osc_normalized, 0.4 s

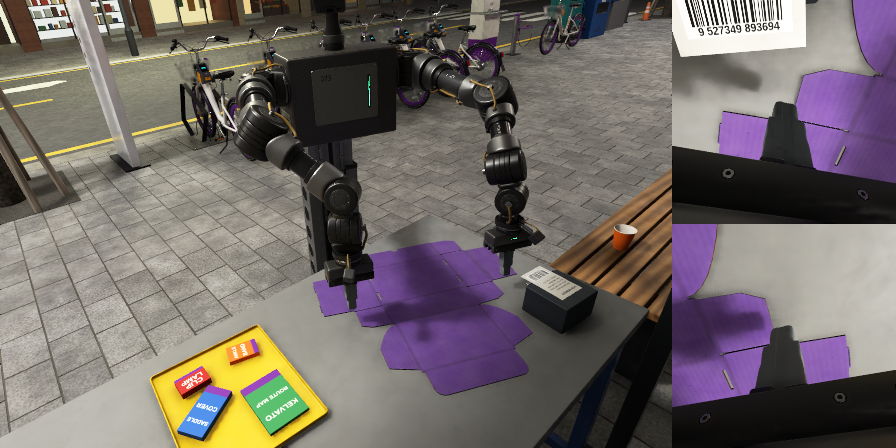R 619 -200 54, 9 -1 -100, -11 -99 0, 0. L 666 223 53, 8 -1 -100, -10 -99 0, 0. Base. Camera 1381 -476 747, -82 27 -50, 35 94 -7

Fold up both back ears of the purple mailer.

[-0.001, -0.007, -0.172, 0.013, 0.004, 0.000, 1.00, -0.005, -0.009, -0.169, -0.009, -0.018, -0.014, 0.99, 0.000, 0.000, 0.000]
